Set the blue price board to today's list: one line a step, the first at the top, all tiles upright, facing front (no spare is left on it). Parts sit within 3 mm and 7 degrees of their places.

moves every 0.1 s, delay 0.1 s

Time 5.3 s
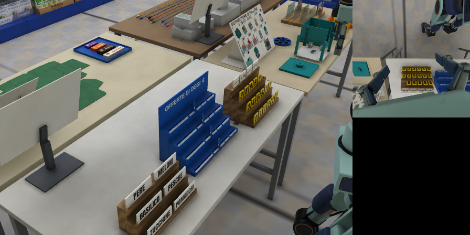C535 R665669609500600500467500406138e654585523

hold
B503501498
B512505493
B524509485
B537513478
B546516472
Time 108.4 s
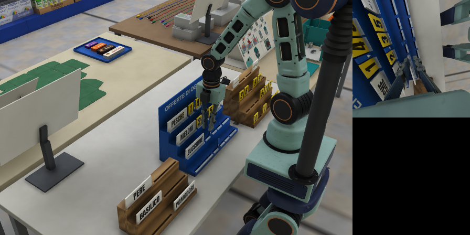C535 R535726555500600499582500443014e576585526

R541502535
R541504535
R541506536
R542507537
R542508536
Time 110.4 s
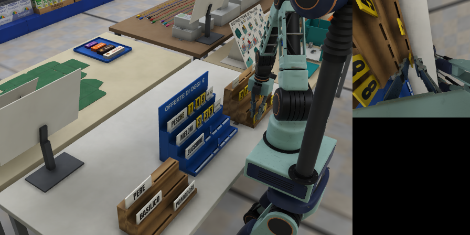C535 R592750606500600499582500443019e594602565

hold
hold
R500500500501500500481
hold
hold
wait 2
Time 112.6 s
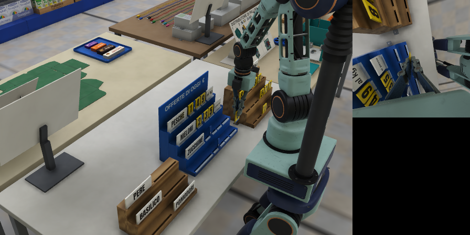C535 R564727578501600501582500443003e585585532

R463495471
R464497473
R467499477
R469502482
R472505489
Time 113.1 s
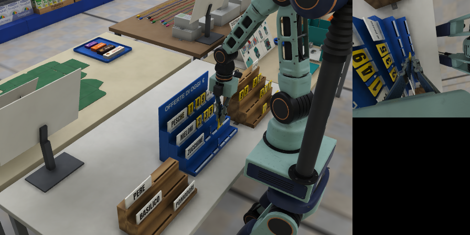C535 R544725563501600501582500443003e581584525

R476509496
R483514500
R493519501
R499517500
R500511500
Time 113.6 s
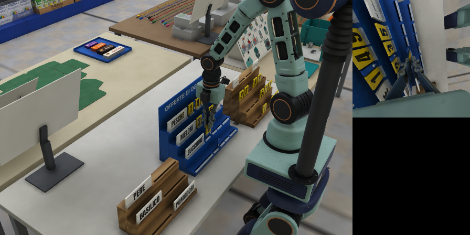C535 R534732560501600500582499443003e572588533

R500505500
hold
hold
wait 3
R499500501
R498501503
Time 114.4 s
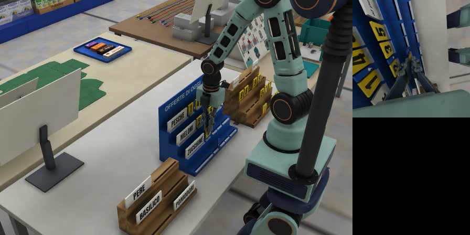C535 R534734560500600500582500443003e571589534

R497502503499501500500
hold
R499502501500500500500
R500504500
R500506500
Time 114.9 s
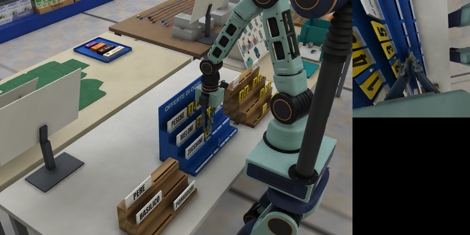C535 R533736561500600500582500442003e569590536

R501506500
R501505500
R500504500
R500504500
R500503500500500500510
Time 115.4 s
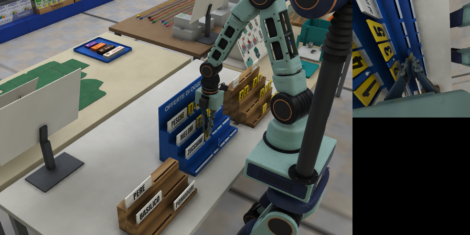C535 R533738561500600500582499442003e568591537

R500501500500500500508
hold
hold
hold
hold
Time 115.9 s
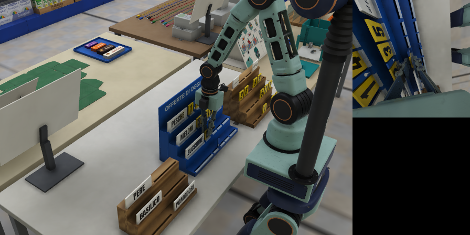C535 R533739561500600500582499442014e567591538

R500487500
R501475501
R507472507
R513476515
R520479523
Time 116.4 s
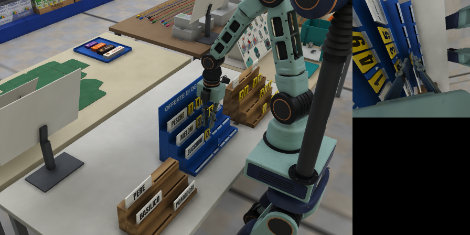C535 R536728564500600500582500442014e576587531

R525482528
R527485532
R530486537500500499505
R532489538
R533491539
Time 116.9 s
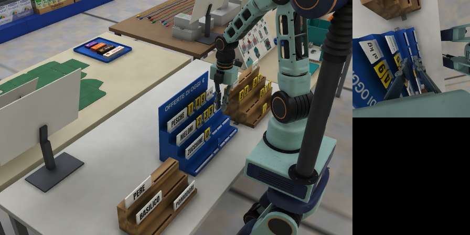C535 R551719582500600499582499442019e583585532

R533492541
R532493541501500500500
R530496540
R528499539
R524502537
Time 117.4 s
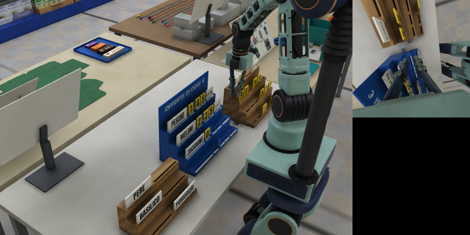C535 R568717604500600499582500442019e587588541

R520505533
R516508529
R510512523
R505518513
R501520504
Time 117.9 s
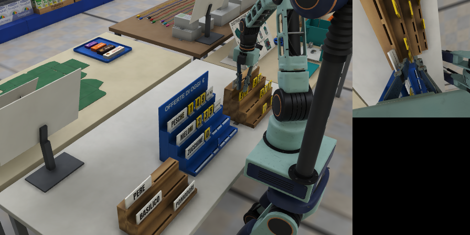C535 R575721618500600499582500442019e588593552

R500516500
R500508500
R500503500
hold
hold
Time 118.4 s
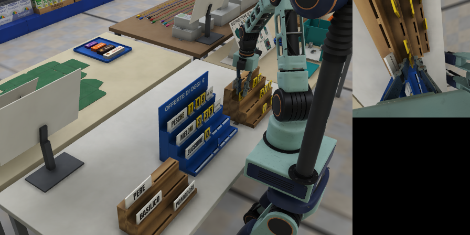C535 R575727618500600500582500442019e588596556

hold
hold
R500500500500500500481
hold
hold
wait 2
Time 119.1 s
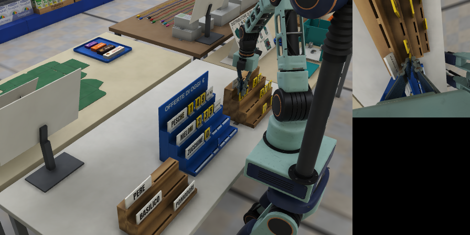C535 R575727618500600500582500442004e588596556

hold
R500493500
R500481500
R496476494
R489481484
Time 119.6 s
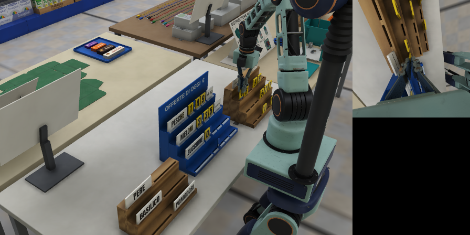C535 R575722618500600500582500442003e588595554

R481488475
R476494467
R472499462
R469502459
R468506457
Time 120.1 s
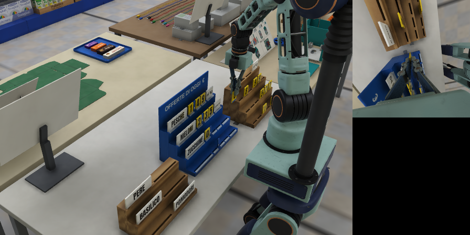C535 R561718599501600501582500442003e585588539

R467509457
R468512459
R470514461
R474516466
R478517472
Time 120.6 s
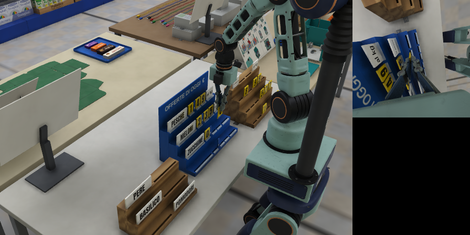C535 R546723579501600501582500442003e581586533

R485520481
R494522492
R499518499
R500511500
hold
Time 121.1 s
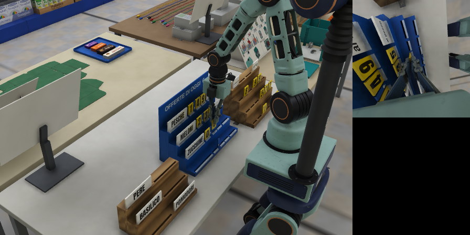C535 R541734573500600500582500442003e574590539

R500501500
hold
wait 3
R500501500
R500502499
R499504499
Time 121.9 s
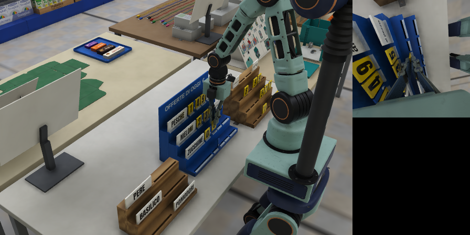C535 R541735572500600500582500442003e574590539

R499505499
R500505500
R501505500
R500506500
R500505500
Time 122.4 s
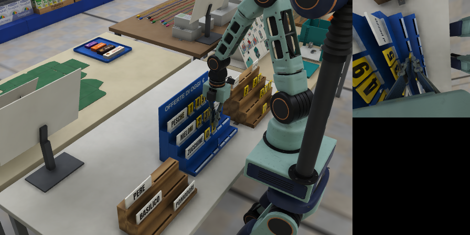C535 R541737572500600500582500443003e572591541

R500504500
R500502500500500500510
R500501501500500500508
hold
hold
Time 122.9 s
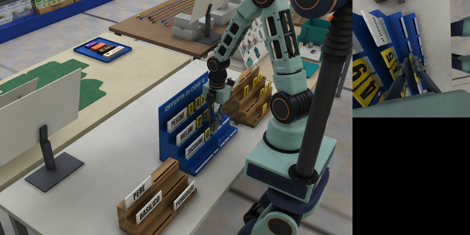C535 R541739572500600500582500443014e571592542

hold
hold
hold
hold
R500487499
R501475501
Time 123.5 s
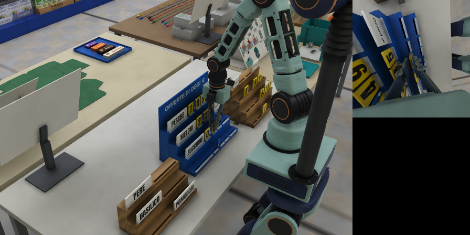C535 R541739572500600500582500443014e571592542

R508471509
R516475519
R524478528
R528481534
R531484538
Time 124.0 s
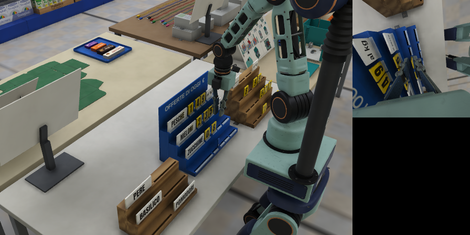C535 R549724582500600500582500443014e582587535

R533486540500500499505
R535488541
R535489543
R534492543
R534494544e505509521
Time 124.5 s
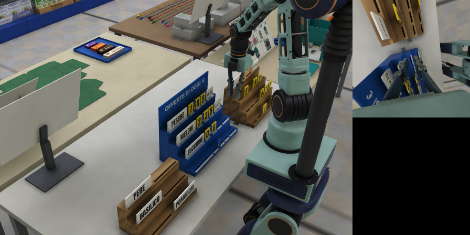C535 R567717604500600500582499443019e588589543

R533496544
R531497545
R531499546
R530502545501500500500
R528505543
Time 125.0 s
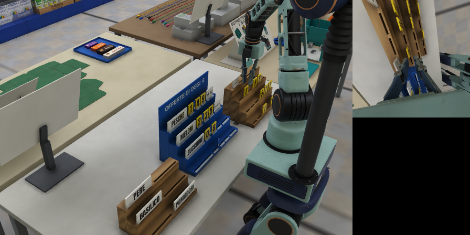C535 R584716629500600499582499442019e592597558

R525507540
R520511534
R516514527
R509519516
R503521505
